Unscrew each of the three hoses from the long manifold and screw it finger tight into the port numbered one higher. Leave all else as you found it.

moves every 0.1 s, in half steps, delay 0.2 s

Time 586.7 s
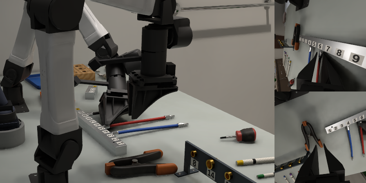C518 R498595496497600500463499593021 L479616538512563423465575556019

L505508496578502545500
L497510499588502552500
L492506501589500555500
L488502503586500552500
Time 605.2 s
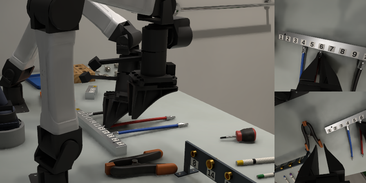C518 R498595496497600500463499593021 L480617538492589456450535579010

L497480499458502472510
L498488496484502487509
L501494493502502499500
L502500495529500516500
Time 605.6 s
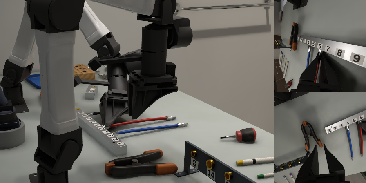C518 R498595496497600500463499593021 L480616538511565424463573557012

L502504495557500532500
L502506495577500543500
L497510497588500552500
L492508501589500555500
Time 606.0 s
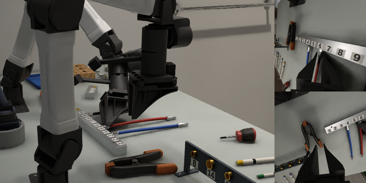C518 R498595496497600500463499593021 L480616537506574433458562566019

L490502502586500552500
L490504502565500540500
L492506501542500526487
L494504501516500511500
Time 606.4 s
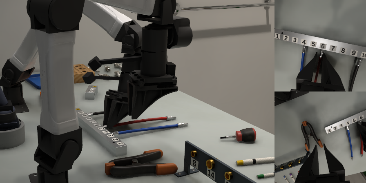C518 R498595496497600500463499593021 L480617537480595477447509584019

L497500499495500498500
L501498497468502481500
L503498497441502464500
L503496497420502452500
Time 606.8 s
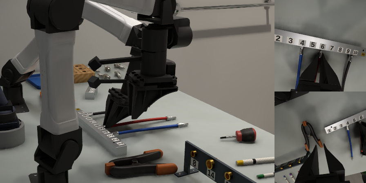C518 R498595496497600500463499593021 L479617538471595492447491584010

L500492496412502447500
L498490496411502445500
L498488494414502448500
L497486497434502459500
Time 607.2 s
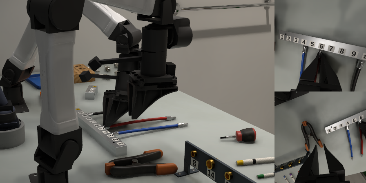C518 R498595496497600500463499593021 L480617538492589455450535579010

L498488496458502472510
L500494496484502487509
L502500495504502498500
L501506497531500517500
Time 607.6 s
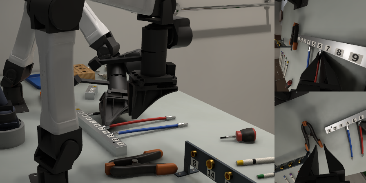C518 R498595496497600500463499593021 L479616538511564424463574557019

L501508497558500534500
L503508497578500545500
L497510499588500552500
L492508501591500554500
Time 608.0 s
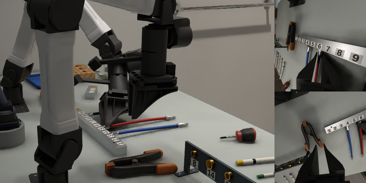C518 R498595496497600500463499593021 L480617537506574433458562566019

L489502500586502552500
L489502500565502540500
L491506499543500525487
L491508499523500514500
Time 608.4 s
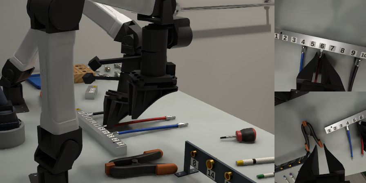C518 R498595496497600500463499593021 L480617537480595477447509584019

hold
hold
hold
hold
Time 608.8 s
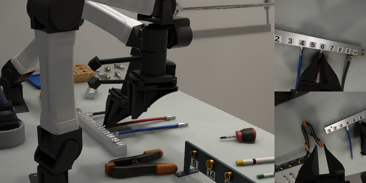C518 R498595496497600500463499593021 L479617537470595494448489585010

L497508497503500503512
hold
hold
hold
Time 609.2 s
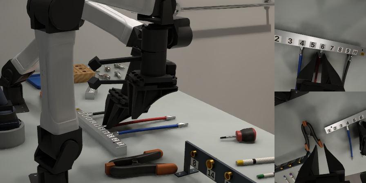C518 R498595496497600500463499593021 L479617537470595495448488585022

L497504497
L499496498
L503488497
L505480496
L507478497
L506478498500500500500
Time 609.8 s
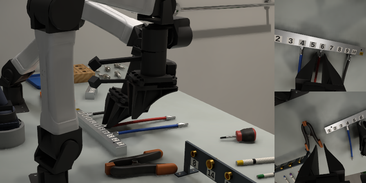C518 R498595496497600500463499593021 L479616537469595495448488584022

L504480498499500498500
L500486500499500498500
hold
L500488500498500496500
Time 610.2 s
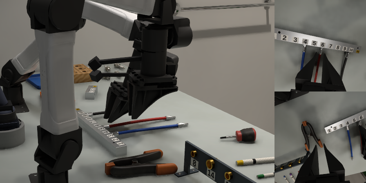C518 R498595496497600500463499593021 L480612537470595494448488584022

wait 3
L500490500
hold
hold
L500498500500500500508
L500506500501500502500
L498518501
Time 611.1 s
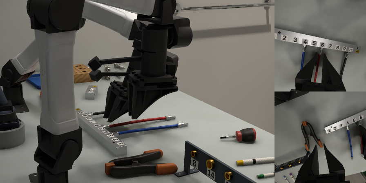C518 R498595496497600500463499593021 L480612537470595494447489584022

L493530499503500503500
L490540502
L488538503
L488532503
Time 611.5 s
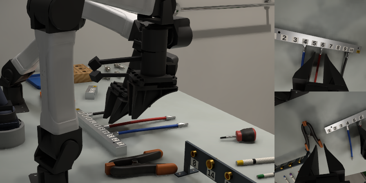C518 R498595496497600500463499593021 L480613537470595494448489584030

L492524501501500502500
hold
hold
L497504497
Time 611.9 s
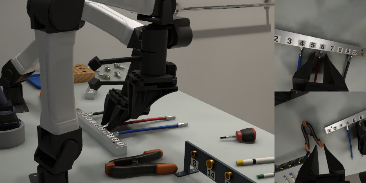C518 R498595496497600500463499593021 L479618538469595495447487584030

L497504497500500500489
hold
hold
hold
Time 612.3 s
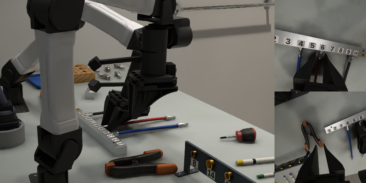C518 R498595496497600500463499593021 L479619538468595495447487584019

L499502498500500500488
hold
hold
hold
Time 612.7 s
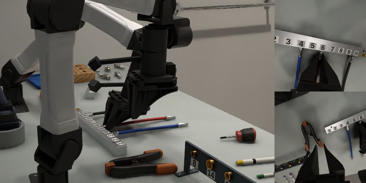C518 R498595496497600500463499593021 L479619538468595495447487584010

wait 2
L499494498495500498500
L503488497485500491500
L504488494462502477500
L506488493438502461500
L505486496418502450500
L505484496411502445500
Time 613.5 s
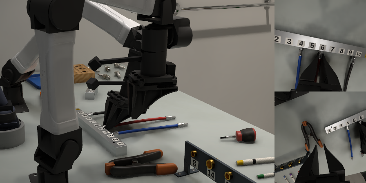C518 R498595496497600500463499593021 L479619538475595484447500585010

L501480497408502444500
L499478498414500446500
L497478499434502459500
L498480501458502474510
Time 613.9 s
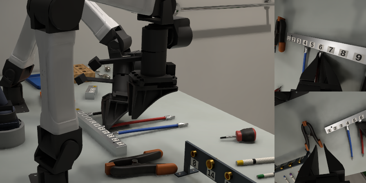C518 R498595496497600500463499593021 L480618537502579439455556570010

L498484501483502490509
L500490500503500501500
L500496500531500517500
L503500501559498531500
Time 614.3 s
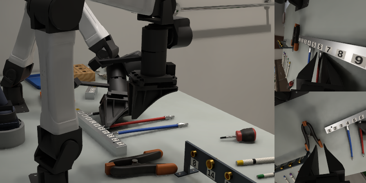C518 R498595496497600500463499593021 L480617537511563423464575556019

L504500498579500542500
L497506499587502550500
L491508499589500555500
L489502500586500552500
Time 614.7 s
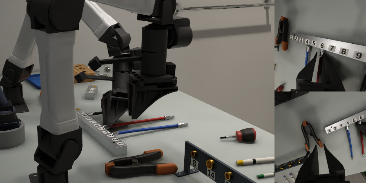C518 R498595496497600500463499593021 L480617537498586448453545576019

L489502500565500540500
L492506501542502526487
L494504502516500511500
L500500500495500498500
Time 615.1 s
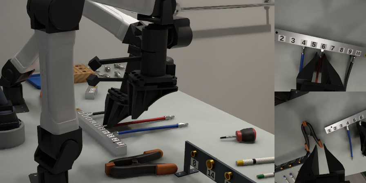C518 R498595496497600500463499593021 L479617537473596489447495585019

L503498497468500481500
L503498497439502465500
L503496497420502452496
L501492497412502447500
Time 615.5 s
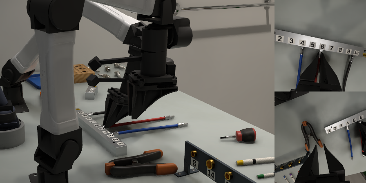C518 R498595496497600500463499593021 L479617538475596484447501585010

L501490497408502444500
L501490497414502446500
L499488498434502459500
L501490497460502472510
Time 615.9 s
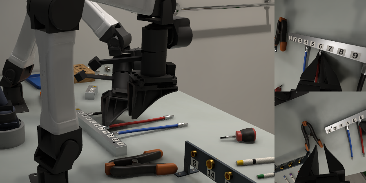C518 R498595496497600500463499593021 L480616538502579439455556570010

L505494496483500486509
L506500493504500498500
L505504496531500517500
L503508497559500536500
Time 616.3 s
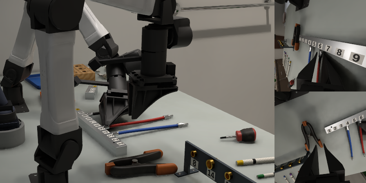C518 R498595496497600500463499593021 L480616537512563423465575556019

L502508495578500545500
L497510497588500552500
L489506500588500553500
L490502502586500552500
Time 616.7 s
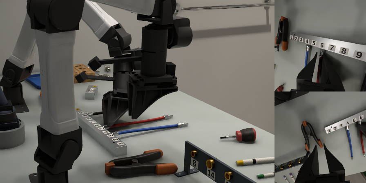C518 R498595496497600500463499593021 L481617537498585448453545576019

L490504502568500541500
L490508502542500526488
L490510502522500515500
hold
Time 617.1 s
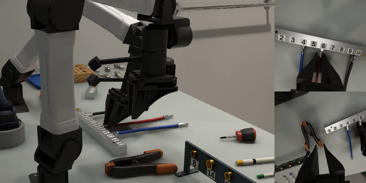C518 R498595496497600500463499593021 L480617537473596489447494584019

hold
hold
hold
L497508499503500503512
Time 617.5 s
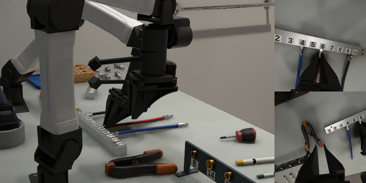C518 R498595496497600500463499593021 L479617537470595494447489584010

hold
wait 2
L499502498
L501496497
L504486498
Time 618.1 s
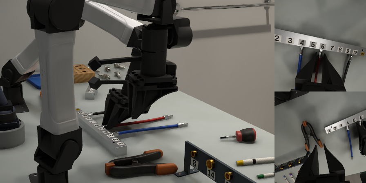C518 R498595496497600500463499593021 L479617538469595494447488584022

L506478499
L506476499502500499500
L502478499501500497500
L500484500501500497500
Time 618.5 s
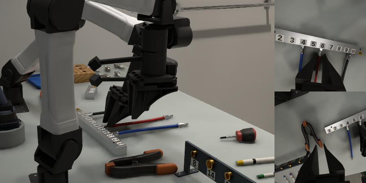C518 R498595496497600500463499593021 L480615538469595494447488584022

L503484501498500496500
L502482499
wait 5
L502490499501500497508
L499498498502500499500
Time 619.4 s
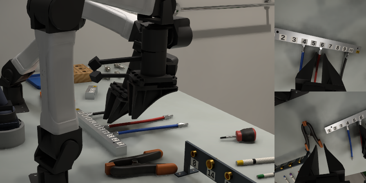C518 R498595496497600500463499593021 L480613537469595494447488584022

L497510499
L495522498
L490530498501500502500
L488530497
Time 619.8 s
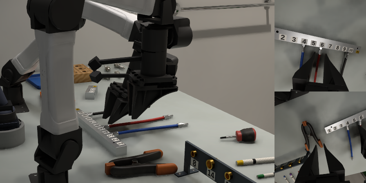C518 R498595496497600500463499593021 L480613537469595495447488584030

L492522497
L494516496
L494510496
hold
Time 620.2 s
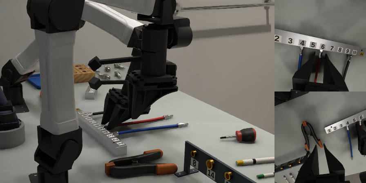C518 R498595496497600500463499593021 L479618537469595495447487584030

L497504497
L498502496500500500489
hold
hold
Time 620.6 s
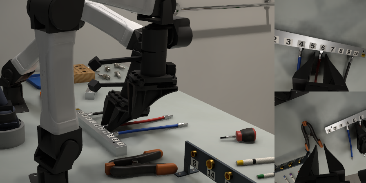C518 R498595496497600500463499593021 L479619537468595495447487584030

hold
L498502496500500500487
hold
hold
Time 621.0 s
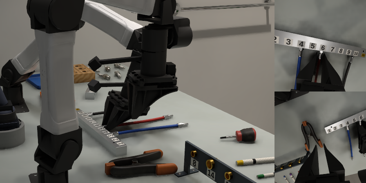C518 R498595496497600500463499593021 L478619537468595495447487584019

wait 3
L500496496497500499500
L502490495494500496500
L502490495482500488500
L502488495470502480500
L503488492461502475500
L504486494459502476500
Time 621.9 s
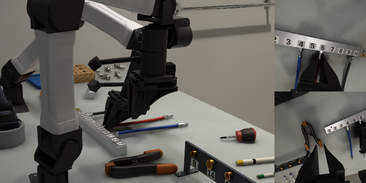C518 R498595496497600500463499593021 L479618538470595493447489584010

L502486495465502478500
L502486495473502483500
L501486497479502487500
L501488497480502489500
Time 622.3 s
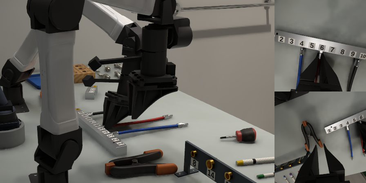C518 R498595496497600500463499593021 L479618537482595474447512584010

L499488498480502489500
L500500500500500500500
hold
hold
